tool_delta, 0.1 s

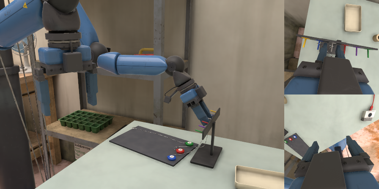R -158 175 525, 0 100 0, -79 0 -61, 94. L 227 345 843, 51 82 -26, -46 1 -89, 30. Camera 478, 0 28 96, 100 1 0

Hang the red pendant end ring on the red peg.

R500500500 L500500500500500500470
